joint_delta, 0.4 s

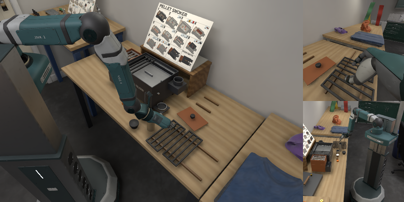R joints 96 76 94 -39 50, 30 -611 876, 42 -41 -81, -70 -72 0, 25, tips 15 19 124, 15 74 125, 6 44 74. Torso joints 849. Base. Camera -593 -486 1658, 71 -4 -70, -5 -100 1

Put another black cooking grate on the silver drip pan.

R538618288592502501t500500500i500500500m500500499 B500500500
